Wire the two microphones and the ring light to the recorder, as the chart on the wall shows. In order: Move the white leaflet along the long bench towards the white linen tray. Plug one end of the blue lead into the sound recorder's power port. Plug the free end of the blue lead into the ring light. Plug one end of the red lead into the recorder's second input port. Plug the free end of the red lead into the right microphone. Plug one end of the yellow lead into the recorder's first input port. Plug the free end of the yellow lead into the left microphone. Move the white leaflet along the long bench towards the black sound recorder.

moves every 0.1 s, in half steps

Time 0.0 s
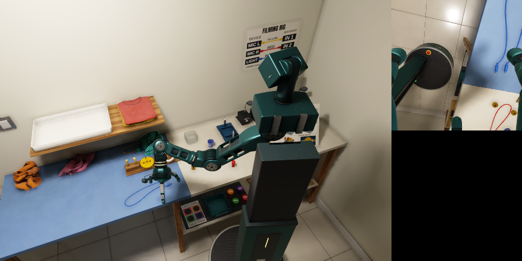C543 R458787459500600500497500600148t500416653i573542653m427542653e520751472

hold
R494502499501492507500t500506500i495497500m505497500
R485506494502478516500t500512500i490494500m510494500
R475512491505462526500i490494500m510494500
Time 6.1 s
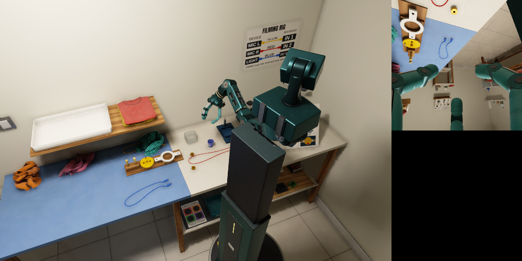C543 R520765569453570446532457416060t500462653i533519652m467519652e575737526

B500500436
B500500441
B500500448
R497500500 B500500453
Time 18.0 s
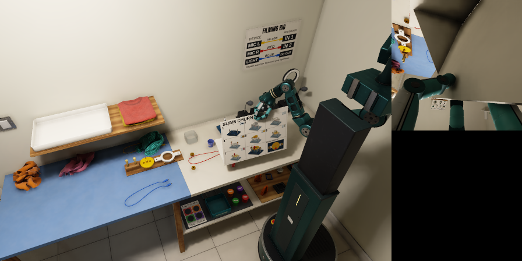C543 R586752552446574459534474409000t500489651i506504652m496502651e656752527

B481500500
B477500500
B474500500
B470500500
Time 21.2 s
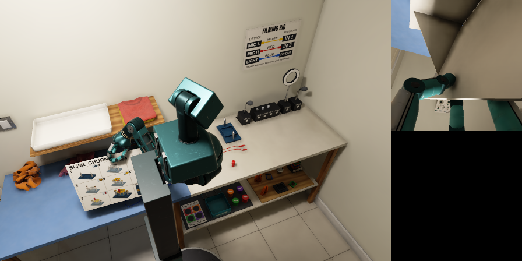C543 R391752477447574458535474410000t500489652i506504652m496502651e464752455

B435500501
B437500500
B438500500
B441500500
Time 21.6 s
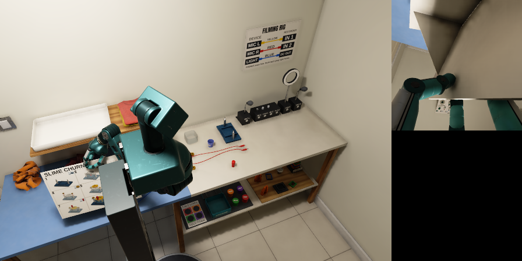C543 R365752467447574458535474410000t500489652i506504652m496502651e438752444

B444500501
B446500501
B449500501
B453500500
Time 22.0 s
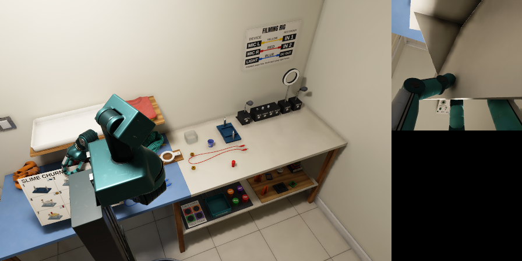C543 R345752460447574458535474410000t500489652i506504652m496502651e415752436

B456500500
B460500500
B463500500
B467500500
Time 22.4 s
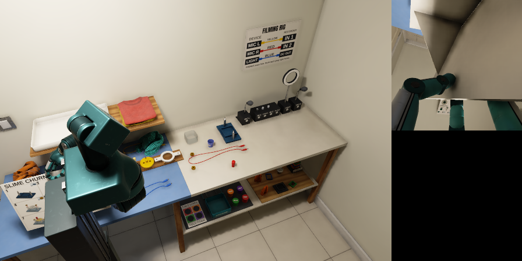C543 R327752452447574458535474410000t500489652i506504652m496502651e398752429

B471500501
B475500501
B478500500
B482500500
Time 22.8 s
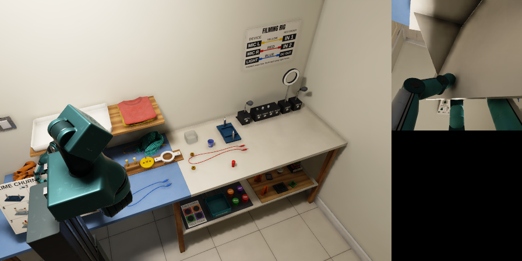C543 R317752448447574458535474410000t500489652i506504652m496502651e387752425

B487500500
B491500500
B495500500
hold
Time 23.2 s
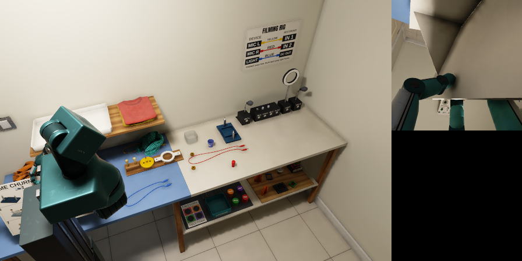C543 R313752447447574458535474410000t500489652i506504652m496502651e383752423

hold
R507516509
R511534517
R514550525
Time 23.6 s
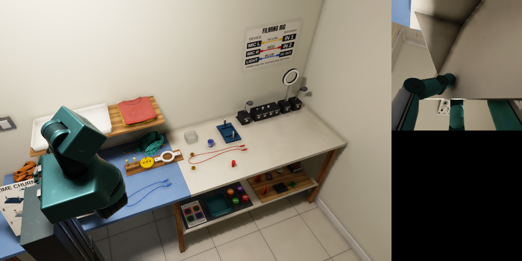C543 R315757450447574458535474410000t500489651i506504652m496502651e385754423

R516560530
R517568528
R512570521
R505566516
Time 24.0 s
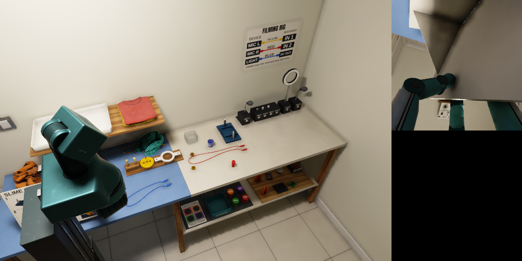C543 R318773456447574458535474410000t500489652i506504652m496502651e391758421

R498558517
R491540527
R488526540
R488520543
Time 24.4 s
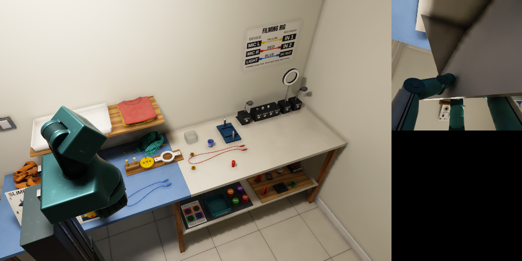C543 R315781463447574458536474410000t500489652i506504652m496502651e392758423

R491522537
R494520528
R496516518
R501512507
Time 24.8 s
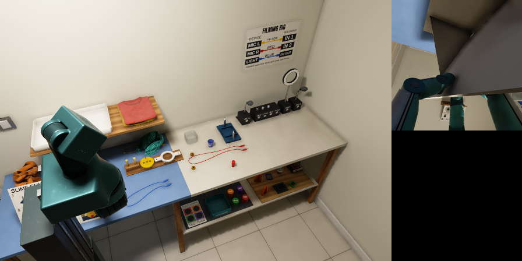C543 R314784469447573458535474410000t500488652i506504652m497502651e390754427

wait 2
R502508496t500521488i475486481m524486480
Rt500513494i482490488m516491488
Rt500483505i511507504m486508505
Rt500451506i544525507m455526508
Rt500438503i559534503m440535505
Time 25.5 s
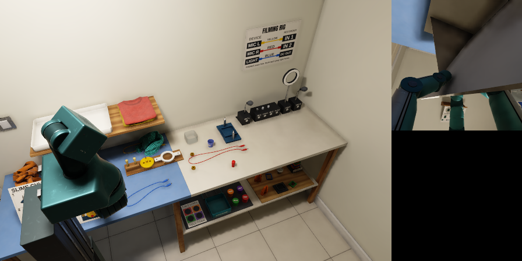C543 R314784469447574458535474410008t500482655i509505653m493504652e390754427

Rt500450498i556532497m444532498
Rt500471495m466520494
Rt500485495i516509494m482510493
Rt500491497m492505497
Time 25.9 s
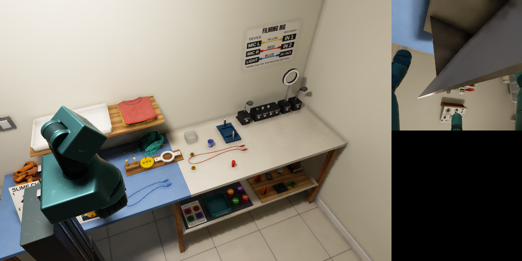C543 R314785468447574458535474410144t500420655i570540654m431540654e390754427

Rt500494498
Rt500497499
R500486503
R497446515t500502500
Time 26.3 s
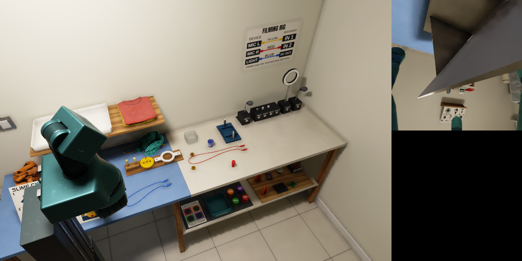C543 R314784468447574458535474410148t500414652i573542652m427542653e390754427

R497406528t500505500i496498500m503498500
R505382532t500511500i491495500m508495500
R521386530500502497500t500512500i489494500m510494500
R551426523507512489500t500510500i490494500m509495499
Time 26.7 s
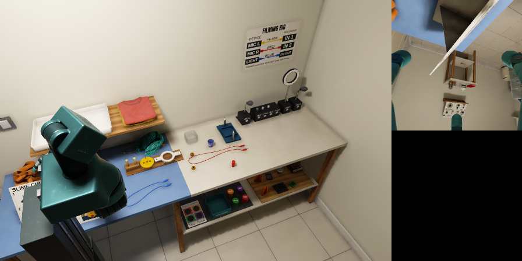C543 R314764474447574459535475410138t500422653i566538653m433539653e387744435

R580466524512522483500t500507500i490494500m509495499
R594488533515528480500t500505500i490494500m509495500
R599494545518530478500t500505500i490494500m510494500
R602502552517532476500t500506500i490494500m511494500
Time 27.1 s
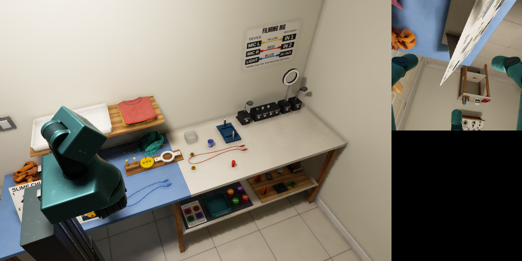C543 R332756482451584476515481403114t500432653i554531653m444533653e391747436

R602508555516532475500t500508500i490494500m510494500
R599512549516532475500t500508500i490494500m510494500
R601514545517532474500t500509500i490494498m510494500
R604516538517534474500t500508500i490494493m510494496
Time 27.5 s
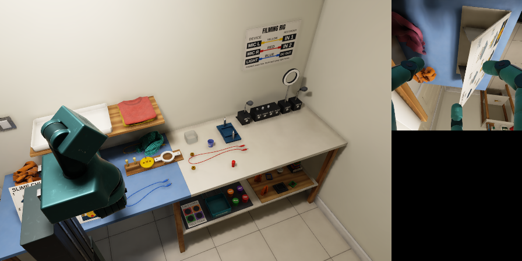C543 R357758495465594501485495401087t500442653i541524652m457525653e397750436

R609518532517534474500t500509500i490494489m510494491
R609518526517534474500t500508500i489494486m510494487
R610520523515534473500t500511496i490494490m510494487
R610518521515534473500t500512492i491495495m510494492
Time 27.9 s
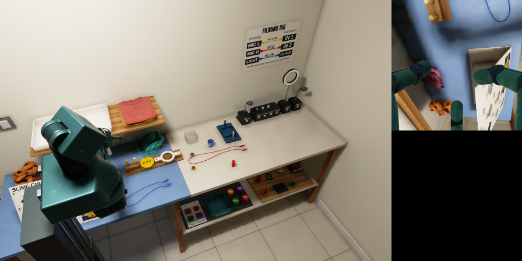C543 R381761502486597519461512409059t500453652i528516638m470517640e402755433

R610518518516536472500t500512488i491495498m509495496
R612518514516534472500t500512487i495497499
R611516509516534472500t500511491i495497500m505497500
R612512507515534473500t500509495i497498500m504497500
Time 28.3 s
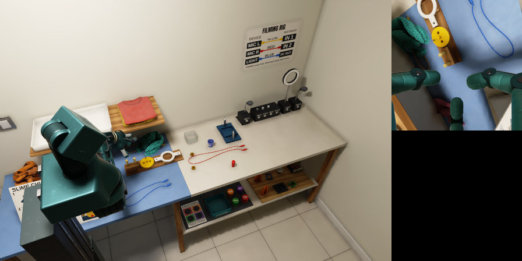C543 R407765505511594531443532424036t500469638i520512637m479512636e408760429

R612510507515532473500t500506499
R612510504515532473500t500505500
R606508503513532475500t500505500
R592506501512526476500t500503499i499499499m501499499
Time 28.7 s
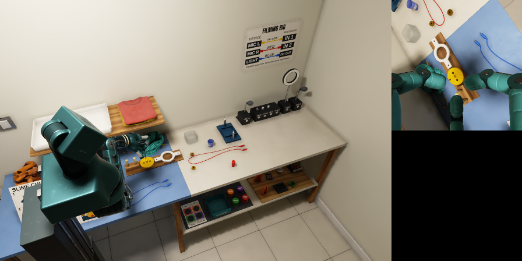C543 R432766507537586535434550444027t500476637i518510637m482510637e414764425

R573504499510520480500t500503499i496498498m504498498
R552502498507514487500t500502500i500500499m501500500
R533502497504510492500t500501499i498499499m502499499
R514502499t500501500i502501501m498501501
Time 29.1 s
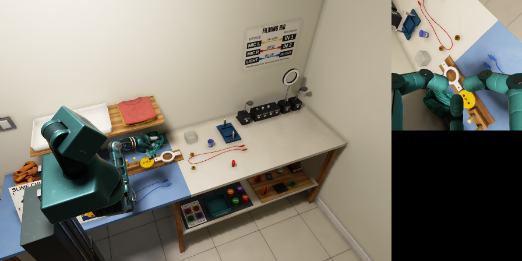C543 R445767506550580534434560455022t500479636i516509635m484509636e417765424

hold
R500500500
Rt500500501
hold
R500506500e499506498
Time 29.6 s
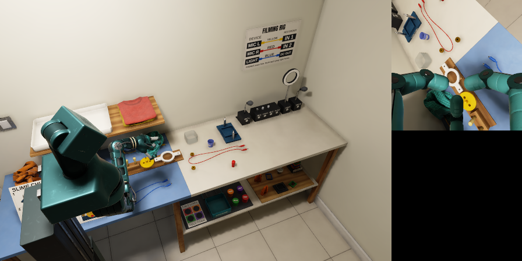C543 R445767506550580534434560455024t500479637i517510636m483510636e417765424

R500516500e500516500
R500524500e500526500
R500532500e500534500
R500540500e500540497
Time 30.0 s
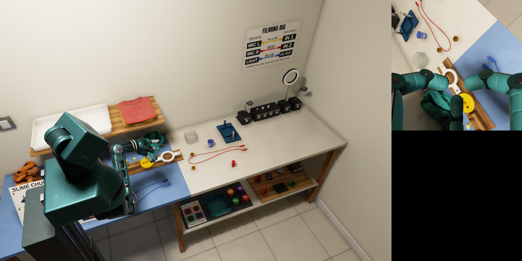C543 R445773506550580534434560455024t500479637i517510636m482510636e417770424

R500548500e501544494
R500548500e501544494
R500546500e500542497
R500542500e500542497
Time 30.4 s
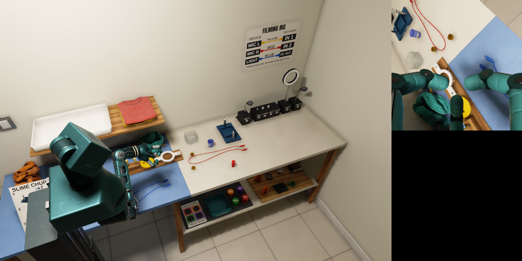C543 R445784506550580534434560455024t500479637i517510636m482510636e417780423

R500540500e500542500
R500538500e500542500
R500540500e500542500
R500538500e500542500
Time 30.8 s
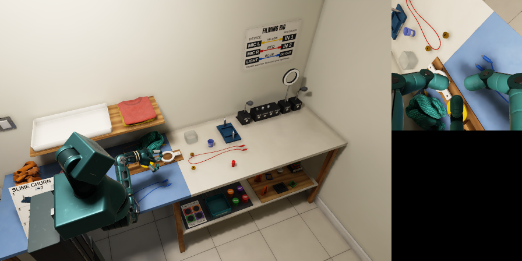C543 R445792506550580534434560455024t500479637i517510636m482510636e417789423

R500540500e500542500
R500542500e500542497
R500542500e500542497
R500542500e500542497
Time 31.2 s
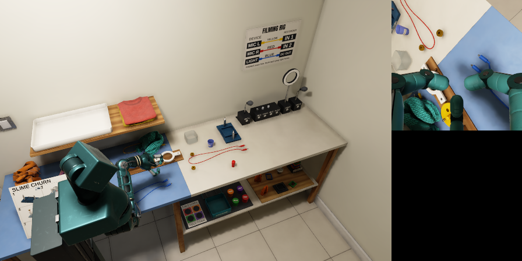C543 R445802506550580534434560455024t500479637i517510636m482510636e417798423

R500538500e500540500
R500540500e500540500
R500536500e500540500
R502538499e500540500
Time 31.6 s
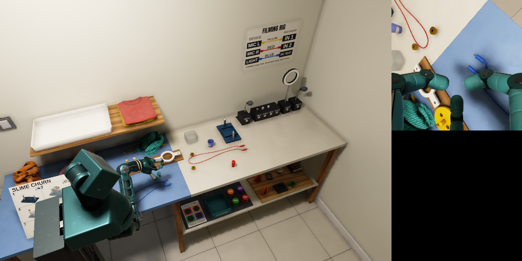C543 R445811506550580534434560455024t500479637i517510636m482510636e417807423

R500542500e500542497
R500540500e500542500
R500540500e500542500
R500542500e499542498
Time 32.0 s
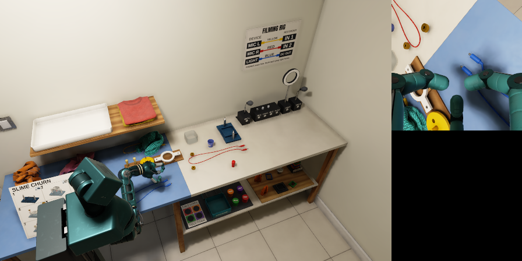C543 R445820506550580534434560455024t500479637i517510636m482510636e417816423

R500540500e500542500
R500538500e500542500
R500534500e500540503
R500526500e500536503
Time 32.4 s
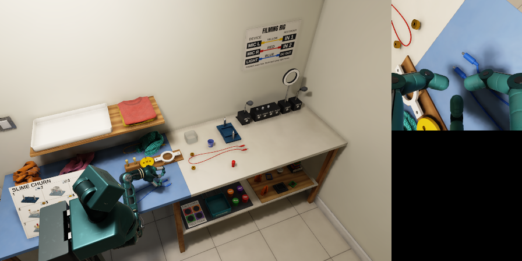C543 R445828506550580534434560455024t500479637i517510636m482510636e417825423

R500516500e500522503
R500508500
hold
hold
hold
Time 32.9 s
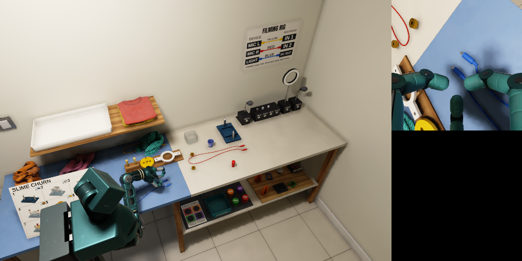C543 R445830506550580534434560455024t500479637i517510636m482510636e417828424

hold
R528526496502500499500
R554550491
R557554491
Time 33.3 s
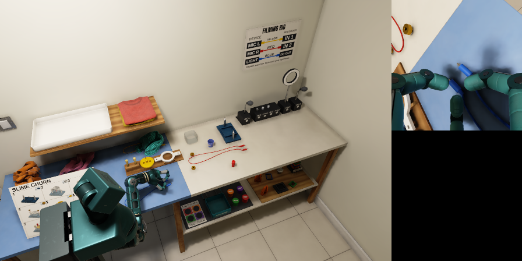C543 R453837505551579534434561456024t500479637i517510636m482510636e420830420

R546548494
R526538497
R507530499
R498520504
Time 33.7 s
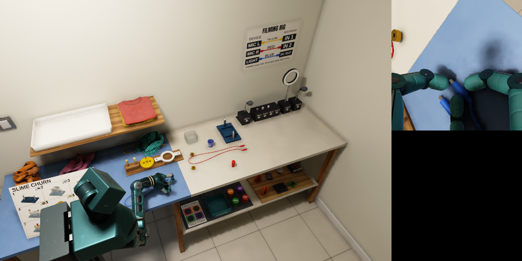C543 R457844505551579535434561456023t500479637i517510636m484509634e423833416

R497516505
R495516507m497502503
R495514507m495503505
hold
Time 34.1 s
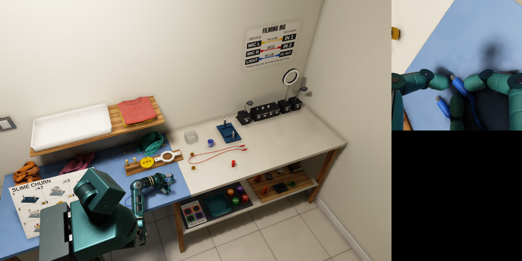C543 R457845506551579534434561456023t500479637i517510636m484510636e423832417

hold
hold
Ri501500501
Rm497502502
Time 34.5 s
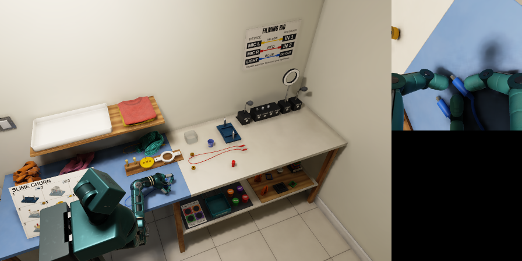C543 R457845506551579534434561456023t500479637i517510636m483510636e423832417

R498506501
R498510501i500500502
R498516501m497502502
R498520501
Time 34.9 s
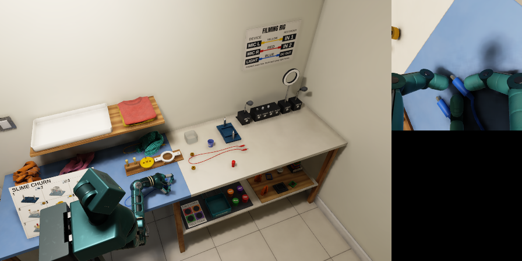C543 R457845506551579534434561456024t500479637i517510637m483510637e423832417

R500502503i501500501
hold
R500502503m497502501
hold
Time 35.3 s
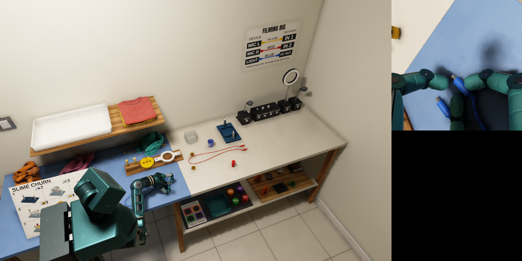C543 R457845506550579534434561456025t500479637i518510637m482511638e423832417

Ri500500499m498501500
hold
hold
R497506500t500505500i496498500m504498500
R497510500m505497500
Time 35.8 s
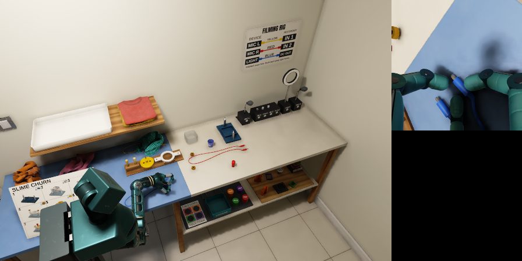C543 R456845506550579535434561456024t500480637i517510636m482511637e423832417

Rt500505500i496498500
R500510500t500504500i496498500m505497500
Rt500504500i496498500m505497500
Rt500504500
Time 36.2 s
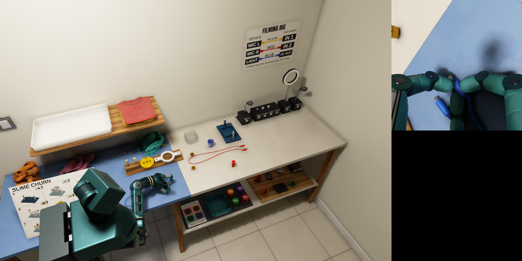C543 R456845506550579535434561456013t500486637i513507637m487508637e423832417

Rt500505500i501500500m500500499
Rt500505500
Rt500505500
Rt500500499i499500499m501499499
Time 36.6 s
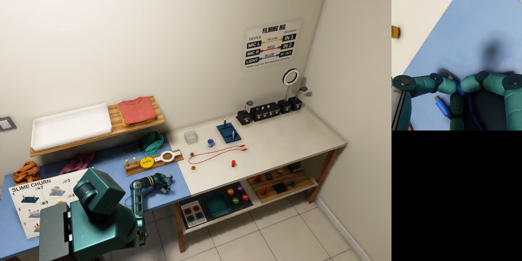C543 R456845506550579534434561456010t500491637i513508636m487508637e423832417

Rt500501498i496498498m504498498
Rt500502498i495497497m506497497
hold
hold
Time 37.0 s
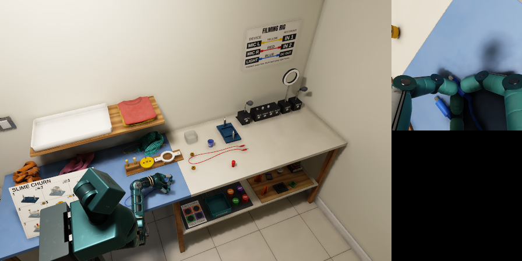C543 R456845506550579534434561456008t500493635i513507636m487508637e423832417

hold
R503500500
R502490499
R500472500
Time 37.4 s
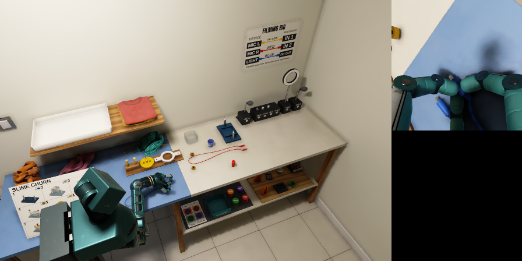C543 R456844506550579534434561455008t500493635i513508637m487507637e423832417

R498454501
R490436500504496499500
R483422501510492500500
R476406501513488500500
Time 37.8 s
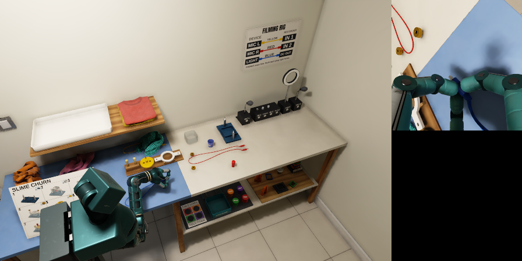C543 R454829507549577540436563456008t500493635i513508637m487507637e422831420

R474392503514486499500
R474386503517484499500
R476388501516484500500
R480386503516484500500
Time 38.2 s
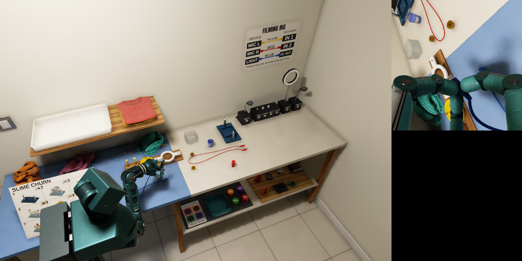C543 R448803508543572555442569456008t500493635i513508637m487507637e420827426

R483384508517482499500
R487386510517482499500
R494386512517484499500
R497384515519484498500
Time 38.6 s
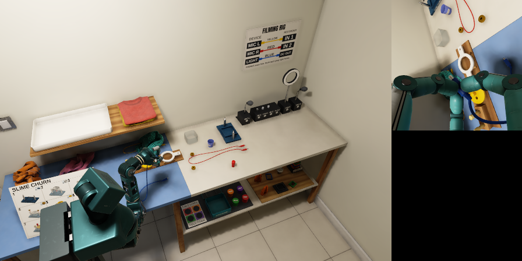C543 R445778510536563569448575459008t500493635i513507637m487507637e419818438

R498386517519484498500
R501386517518482496500
R504386518518482496500
R504386518518482496500i494497496
